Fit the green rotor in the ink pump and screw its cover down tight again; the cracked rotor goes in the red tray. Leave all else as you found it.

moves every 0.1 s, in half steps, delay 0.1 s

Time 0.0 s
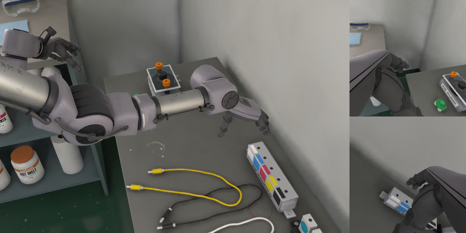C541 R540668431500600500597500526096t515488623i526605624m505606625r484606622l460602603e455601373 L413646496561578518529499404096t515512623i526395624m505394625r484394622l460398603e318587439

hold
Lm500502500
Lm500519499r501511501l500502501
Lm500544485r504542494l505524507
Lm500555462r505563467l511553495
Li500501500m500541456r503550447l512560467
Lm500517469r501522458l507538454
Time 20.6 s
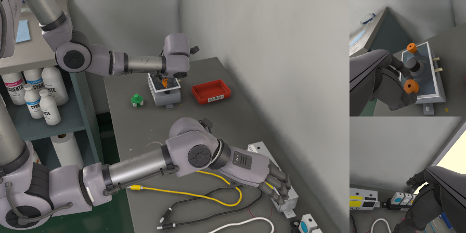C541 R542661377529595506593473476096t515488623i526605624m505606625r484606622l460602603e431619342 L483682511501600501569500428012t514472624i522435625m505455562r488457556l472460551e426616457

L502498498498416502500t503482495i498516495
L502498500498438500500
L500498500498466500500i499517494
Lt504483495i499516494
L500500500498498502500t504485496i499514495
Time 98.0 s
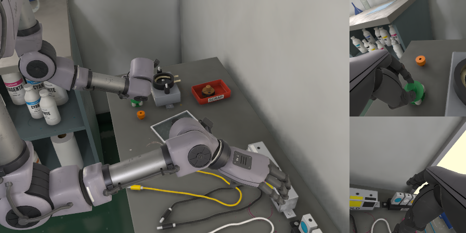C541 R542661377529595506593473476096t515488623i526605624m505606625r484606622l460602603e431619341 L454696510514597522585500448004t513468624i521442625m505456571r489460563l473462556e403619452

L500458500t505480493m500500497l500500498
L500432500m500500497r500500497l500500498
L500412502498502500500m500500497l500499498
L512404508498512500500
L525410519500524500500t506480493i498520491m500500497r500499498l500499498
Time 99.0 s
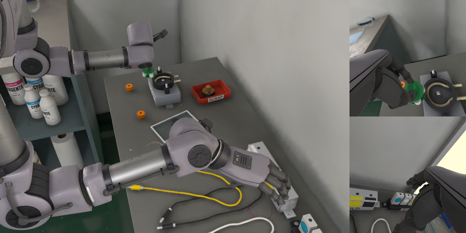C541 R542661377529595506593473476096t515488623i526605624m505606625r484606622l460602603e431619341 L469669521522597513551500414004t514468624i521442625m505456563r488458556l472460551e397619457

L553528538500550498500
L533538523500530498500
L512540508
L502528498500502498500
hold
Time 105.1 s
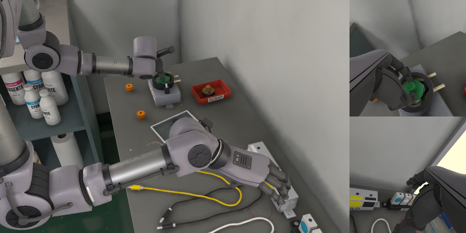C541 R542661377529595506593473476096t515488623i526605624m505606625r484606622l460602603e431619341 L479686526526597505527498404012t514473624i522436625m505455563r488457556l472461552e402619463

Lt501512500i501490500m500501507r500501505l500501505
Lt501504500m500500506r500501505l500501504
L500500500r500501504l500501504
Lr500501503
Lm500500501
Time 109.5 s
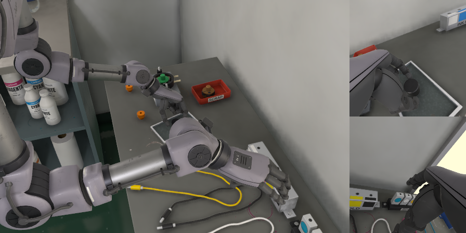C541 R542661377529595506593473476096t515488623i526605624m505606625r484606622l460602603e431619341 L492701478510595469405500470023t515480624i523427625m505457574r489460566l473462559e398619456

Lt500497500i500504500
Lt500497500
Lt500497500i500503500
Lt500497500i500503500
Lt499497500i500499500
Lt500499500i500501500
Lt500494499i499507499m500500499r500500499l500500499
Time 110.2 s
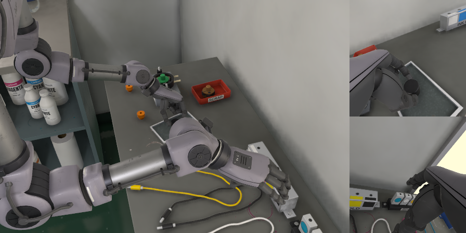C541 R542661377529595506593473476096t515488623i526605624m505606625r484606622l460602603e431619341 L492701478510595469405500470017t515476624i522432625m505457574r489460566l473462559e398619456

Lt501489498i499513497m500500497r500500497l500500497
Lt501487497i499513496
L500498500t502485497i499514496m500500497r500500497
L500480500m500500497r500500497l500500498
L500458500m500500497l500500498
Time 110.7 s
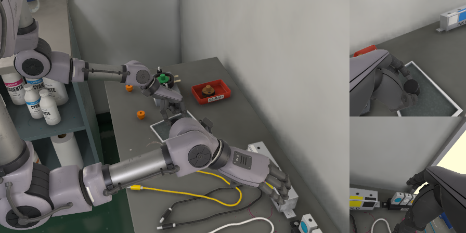C541 R542661377529595506593473476096t515488623i526605624m505606625r484606622l460602603e431619341 L492701478510595469405500470014t514474624i522434625m505457571r489460562l473462557e398619456

L500434500m500500497r500500497l500500498
L502414502500498500500m500500497l500499498
L500404510500492500500m500500497r500499497l500499498
L493410524500484500500
L484436547500464502500m500499497r500499498l500499498
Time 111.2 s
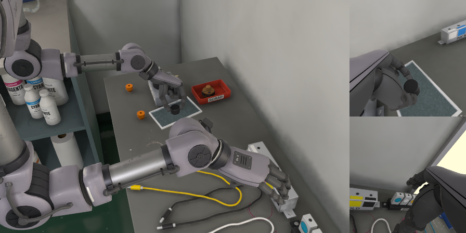C541 R542661377529595506593473476096t515488623i526605624m505606625r484606622l460602603e431619341 L492682479511595470405500468014t514474624i522433625m505457566r488459558l473461553e391618454

L477464571500446500500
L475486581500436500500
L473496583500434500500m500499499r500498499l500499499
L475500585500434500500
L475502583502434500500
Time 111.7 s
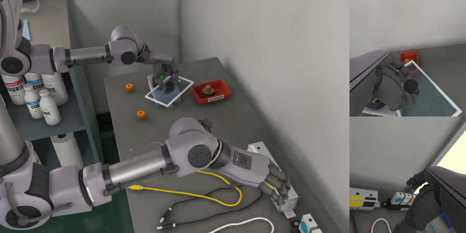C541 R542661377529595506593473476096t515488623i526605624m505606625r484606622l460602603e431619341 L487673497523595477430499428014t514474624i522433625m505455563r488458556l472460551e384617457

L477502585502434500500
L477502583502434500500
L477502581502436500500t504486497
L479506571502442500500
L488518548500462502500
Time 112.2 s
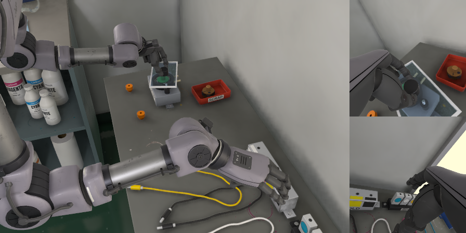C541 R542661377529595506593473476096t515488623i526605624m505606625r484606622l460602603e431619341 L480673519532595494483500401015t514474624i522433625m505455562r488457555l472460551e387617464

L493528524500482502500
L498522506
hold
hold
hold
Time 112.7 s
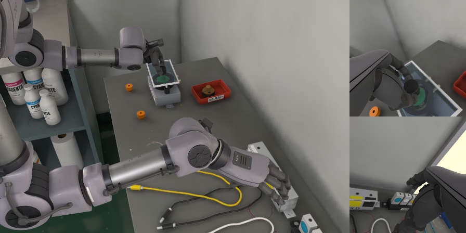C541 R542661377529595506593473476096t515488623i526605624m505606625r484606622l460602603e431619341 L479677526532595500500500400015t515474625i522433625m505455562r488457555l472460551e391617466

L500500500500498500500
L502500500500496502500
L502502500498494504500
L502506502
L500508502
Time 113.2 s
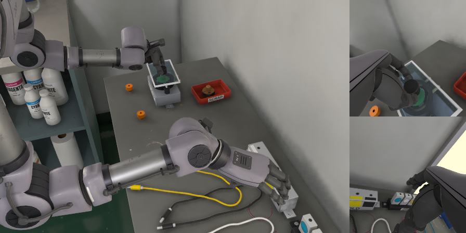C541 R542661377529595506593473476096t515488623i526605624m505606625r484606622l460602603e431619341 L479677526530595500503499400015t515474625i522433625m505455562r488457555l472460551e392618466

L498510500500498500500
L500508500
L500510500
L500510500
L500510500
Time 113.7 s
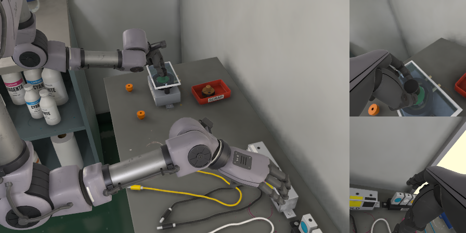C541 R542661377529595506593473476096t515488623i526605624m505606625r484606622l460602603e431619341 L479680526530595500505499400015t515474625i522433625m505455562r488457555l472460551e393618466

L500508500
L500508500
L500508500
L500508500
L500508500
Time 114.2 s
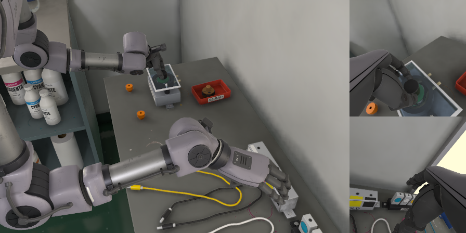C541 R542661377529595506593473476096t515488623i526605624m505606625r484606622l460602603e431619341 L479682526530595500505499400015t515474625i522433625m505455562r488457555l472460551e394618466

L500506500
hold
L500500500
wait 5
Lt503487496i499513496
Lt501494499i499506499
Lt500501500i500499500
hold
Li500499500
Lt500501500
Lt500502500i500498500
Lt500506500i500494500m500501502r500501502l500501501
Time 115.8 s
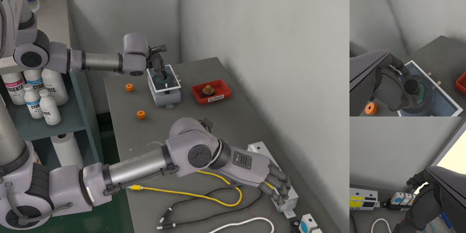C541 R542661377529595506593473476096t515488623i526605624m505606625r484606622l460602603e431619341 L479683526530595500505499400018t515476625i522431626m505455562r488457555l472460551e394618466

Lt501507500i501493500m500501505r500502505l500501504
Lt500505500i500496500m500500506r500503506l501502505
Lt500502500m500500506r500502507l501502506
Lm500500506r500501505l500501504
Lm500501505r500500504l500500503
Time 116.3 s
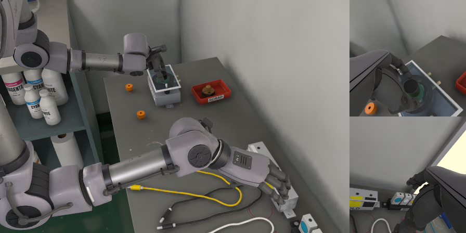C541 R542661377529595506593473476096t515488623i526605624m505606625r484606622l460602603e431619341 L479683526530595500505499400027t515483625i523425626m505455569r489460562l473462556e394618466

L500484498500492502500
L500462496500478506500
L491454474498460510500m500500501
L476464443497446516500
L463480417495440518500
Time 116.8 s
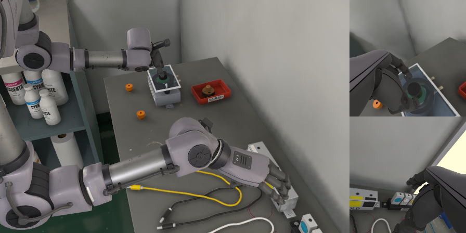C541 R542661377529595506593473476096t515488623i526605624m505606625r484606622l460602603e431619341 L479678526527596503516499401027t515483625i523425626m505456574r489460566l473462559e397619463

L455490402493438516500
L452498400491440516500
L452500398489438516500
L459508410488438514500
L463520423488438512500
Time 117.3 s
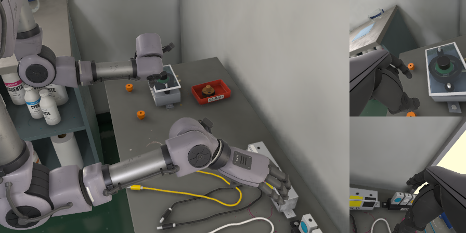C541 R542661377529595506593473476096t515488623i526605624m505606625r484606622l460602603e431619342 L466674500509599507569499427027t515483625i523425626m505456574r489460566l473462559e406619444

L476534449488448510500
L491542478490462508500
L498532498494478506500
hold
L498502500498498500500
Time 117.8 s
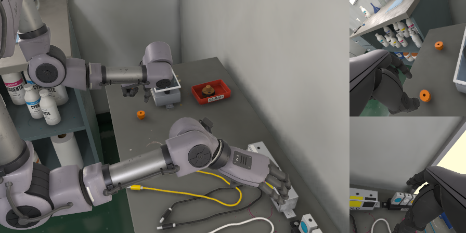C541 R542661377529595506593473476096t515488623i526605624m505606625r484606622l460602603e431619342 L460682489500600501592500460027t515483625i523425626m505456574r489460566l473462559e412618444

L500500500
hold
L500512500
L500526500
L500540500
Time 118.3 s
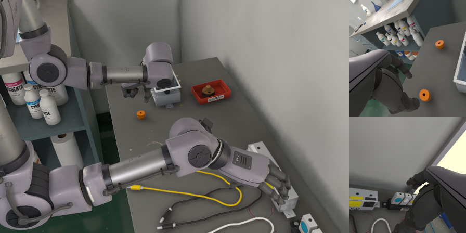C541 R542661377529595506593473476096t515488623i526605624m505606625r484606622l460602603e431619341 L460683489500600500592500461027t515483625i523425626m505456574r489460566l473462559e413618444

L500548498
L500552498
L498554498
L498546500
L500534500
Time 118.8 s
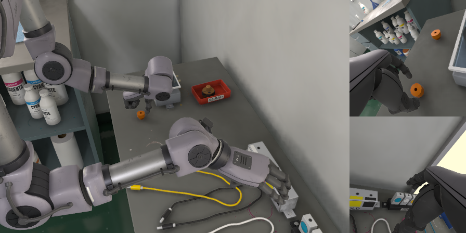C541 R542661377529595506593473476096t515488623i526605624m505606625r484606622l460602603e431619341 L460696489500600500592500461027t515483625i523425626m505456574r489460566l473462559e416618446

L500520500
hold
hold
Lt500499500i500501500
L500500500t500495500i500504500
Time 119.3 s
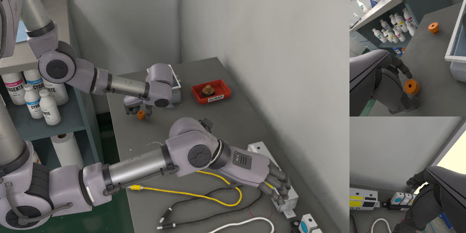C541 R542661377529595506593473476096t515488623i526605624m505606625r484606622l460602603e431619342 L460701489500600500592500461027t515483625i523425626m505456574r489460566l473462559e418618447

Lt500494500i500505500
Lt500495500i500505500
Lt500495500i500505500
Lt500495500i500505500
Lt500495500i500505500
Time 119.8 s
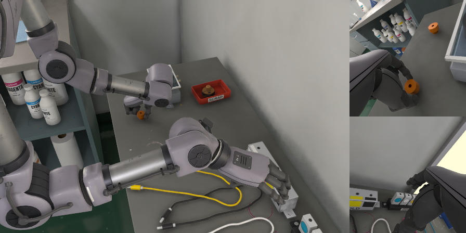C541 R542661377529595506593473476096t515488623i526605624m505606625r484606622l460602603e431619341 L460701489500600500592500461016t515476625i522432626m505456574r489460566l473462559e418618447

Lt500495500i500505500
Lt500496499i500504499
Lt501490497i499509497m500500498r500500498l500500499
L500500500t502485495i499515494m500500497r500500497l500500497
L500486500t502484496i499515495m500500497
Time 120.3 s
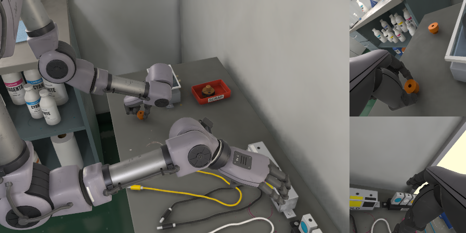C541 R542661377529595506593473476096t515488623i526605624m505606625r484606622l460602603e431619341 L460701489500600500592500461012t514473624i522435626m505456573r489460565l473462559e418618447

L500466500t503484496i499516495m500500497r500500497
L500440500i499515495m500500497r500500497l500500498
L500418500m500500497l500500498
L508408506m500500497r500500497l500500498
L515406515m500500497l500499498
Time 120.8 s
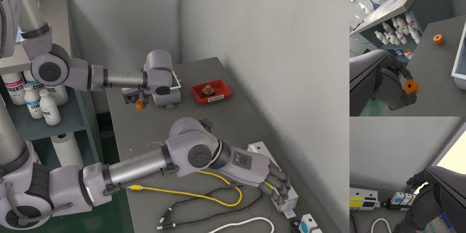C541 R542661377529595506593473476096t515488623i526605624m505606625r484606622l460602603e431619341 L460687489500600500592500461011t514472624i522436625m505456568r489460560l473462555e414618445

L535422533
L556450554m500500497r500499498l500499498
L570476567
L574492571
L566506562500496500500t504484496m500499498r500499499l500499499
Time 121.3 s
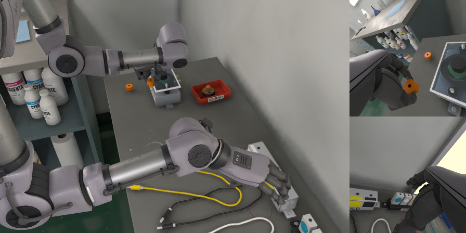C541 R542661377529595506593473476096t515488623i526605624m505606625r484606622l460602603e431619341 L473672501500600500592500461011t514472624i522436625m505456564r488459557l473461552e423617453

L558514556500488500500
L539522535500480500500
L515524515502476498500
L502520500500482498500
L498510498
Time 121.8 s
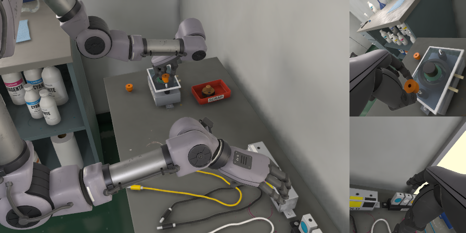C541 R542661377529595506593473476096t515488623i526605624m505606625r484606622l460602603e431619342 L483677511500600500597500475012t514472624i522435625m505455562r488458556l472460551e439611465

hold
hold
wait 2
L502502502
L502504502
L502508502
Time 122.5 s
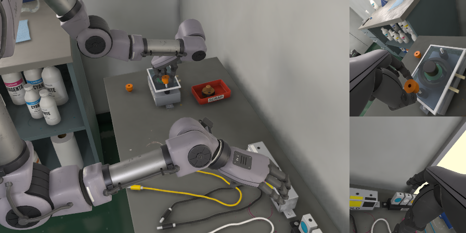C541 R542661377529595506593473476096t515488623i526605624m505606625r484606622l460602603e431619341 L483678511500600500597500476012t514472624i522435625m505455562r488458556l472460551e440610466

L500510500
L500510500
L500510500
L500512500
L500512500
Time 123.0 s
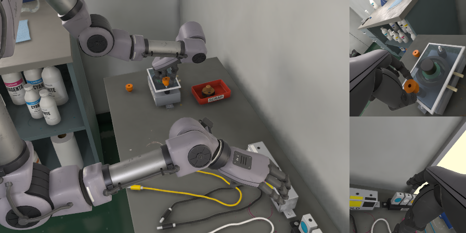C541 R542661377529595506593473476096t515488623i526605624m505606625r484606622l460602603e431619341 L484681511500600500597500476012t514472624i522435625m505455562r488458556l472460551e441610466

L500510500
L500506500t505484495r500499499
hold
L500500500
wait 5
L498500500500522500500
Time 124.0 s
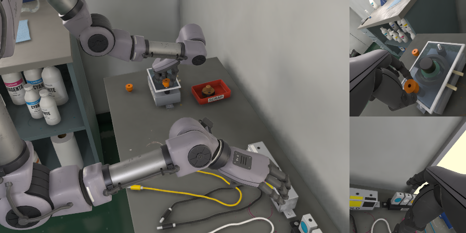C541 R542661377529595506593473476096t515488623i526605624m505606625r484606622l460602603e431619341 L484682511500600500597500476012t515472624i522436625m505455562r488457555l472460551e442609466

L498502502500546500500
L498502502500574500500
L498502504500596500500
L498502504502608498500
L498502504502610498500
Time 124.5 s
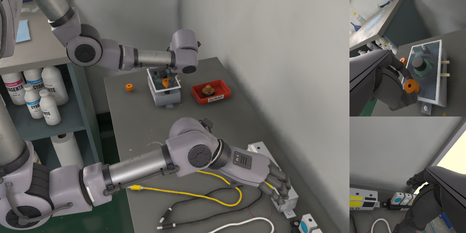C541 R542661377529595506593473476096t515488623i526605624m505606625r484606622l460602603e431619341 L483682511500600499574500433012t516472624i522436625m505455562r488457555l472460551e431614459

L500502504500606500500
L500502504500606500500
L500502504500608498500
L500502502500610498500
L502502502500608498500
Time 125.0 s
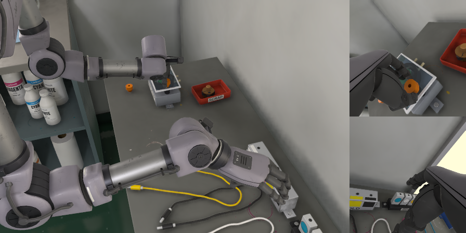C541 R542661377529595506593473476096t515488623i526605624m505606625r484606622l460602603e431619341 L483682512499600499484499401012t516473624i522436625m505455562r488457555l472460551e406619455

L502502502500608498500
L502502502498608498500t502484496
L502502500498610498500
L502502500498610498500
L502502498498606500500
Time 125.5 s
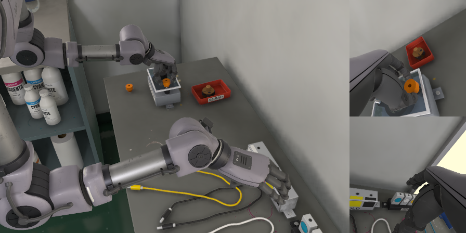C541 R542661377529595506593473476096t515488623i526605624m505606625r484606622l460602603e431619341 L484682513499600501409500460012t516472624i522436625m505455562r488457555l472460551e390617470

L502502498498608500500
L502502498498610500500
L500502498496610500500
L500502498496608502500
L500502496498608502500
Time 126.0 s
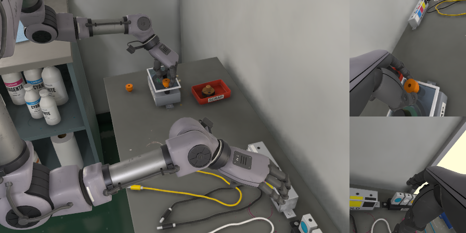C541 R542661377529595506593473476096t515488623i526605624m505606625r484606622l460602603e431619341 L485682513500600501416500554012t516472624i522435625m505455562r488457555l472460551e398610491

L500502496498610502500
L498502496498608502500
L498502496498606502500
L498502496500588502500
L498500496500564502500
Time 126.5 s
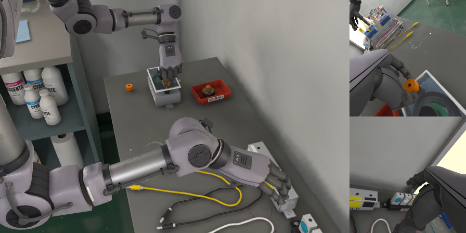C541 R542661377529595506593473476096t515488623i526605624m505606625r484606622l460602603e431619342 L485682512501600500497500600011t516471624i522435625m505455562r488457555l472460551e427606492

L496500498500536504500t501485496
hold
hold
hold
Lt502489497i499512496
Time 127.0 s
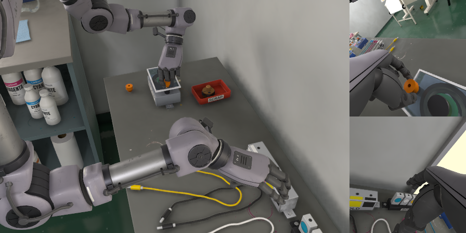C541 R542661377529595506593473476096t515488623i526605624m505606625r484606622l460602603e431619342 L485682511500600500527500596011t514472624i522435625m505455562r488457555l472460551e437604489

L498502500500498500500t501496499i500504499
L500502500500494500500t501500500i500499500
L500502500500490500500t501500500
L500502500500474500500t500501500i500499500
L500500502500454500500i500499500
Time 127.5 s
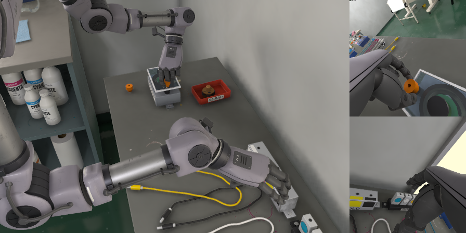C541 R542661377529595506593473476096t515488623i526605624m505606625r484606622l460602603e431619341 L485682511500600500523500597014t514473624i522433625m505455562r488457555l472460551e436604490

L498500504500426500500t500503500i500497500
L498500504500404498500t501506500i501494500m500501503r500501503l500501502
L496500502500394498500m500501506r500503506l500502505
L498498502500392498500t501503500i500498500r500503507l501502506
L500498502500392498500m500500506r500501506l500501505
